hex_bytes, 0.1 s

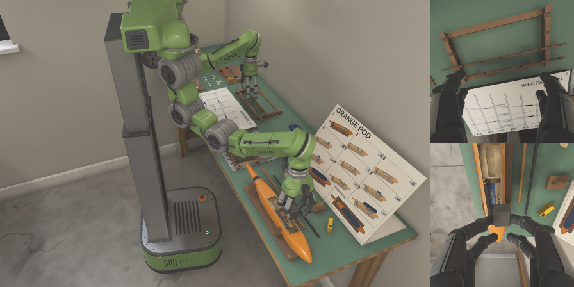R 242 875 675, 6 98 -18, 93 1 36, 25, tips 18 -21 146, 18 20 146, -18 15 145, -18 -16 145. L 150 894 1457, 0 100 0, 14 0 -99, 126, tips 18 74 147, 18 -74 147, -18 -74 147, -18 74 147. Base. Camera 998, -1 65 76, 100 2 0

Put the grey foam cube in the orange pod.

7727BD8388007FA818EF38008008008007FE7F2800800800800800800800800800800800800000800800800800800800800800800800800800800800800
